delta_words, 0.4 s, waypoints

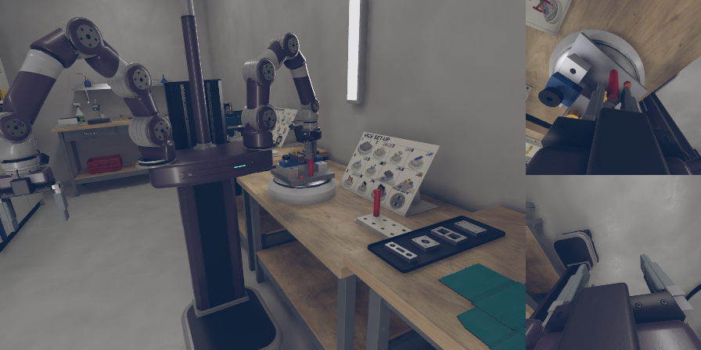R -557 282 639, 0 100 0, -92 0 -39, 94. L 198 331 1296, 1 100 1, -61 1 -79, 32. Base. Camera 537, -2 30 95, 100 6 0

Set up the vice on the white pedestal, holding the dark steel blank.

R right 0 tipaway 0 L up 6 tipaway 0 B500500500
